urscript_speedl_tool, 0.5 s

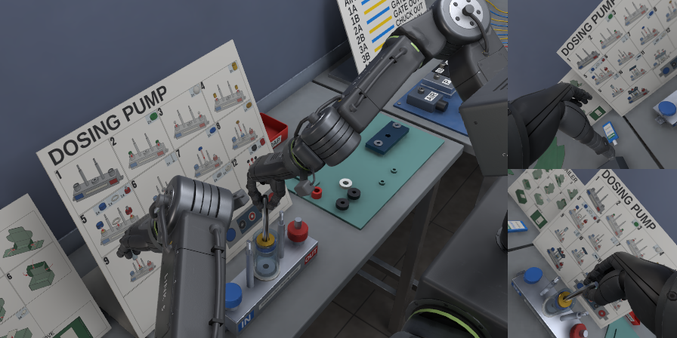R 6 703 711, -4 100 2, -90 -4 44, 4, tips 12 30 104, 20 45 105, 5 47 106, -9 36 47, -18 35 43. L -139 632 523, 0 100 0, 76 0 -65, 81, tips 13 10 103, 18 -89 104, 3 -90 105, -11 -90 102, -24 -88 86. Base. Camera 934, -1 66 75, 100 2 0

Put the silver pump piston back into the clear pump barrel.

speedl(in_tool([-0.001, -0.003, 0.069, 0.00, 0.00, 0.00]), a=5) # right
rq_move(255) # right
set_thumb([0.000, 0.000, 0.000]) # right
set_index([0.000, 0.000, 0.000]) # right
set_middle([0.000, 0.000, 0.000]) # right
set_ring([0.000, 0.000, 0.000]) # right
set_little([0.000, 0.000, 0.000]) # right
speedl(in_tool([0.000, 0.000, 0.000, 0.00, 0.00, 0.00]), a=5) # left
rq_move(0) # left
set_thumb([0.000, 0.000, 0.000]) # left
set_index([0.000, 0.000, 0.000]) # left
set_middle([0.000, 0.000, 0.000]) # left
set_ring([0.000, 0.000, 0.000]) # left
set_little([0.000, 0.000, 0.000]) # left
set_base([0.000, 0.000, 0.000])
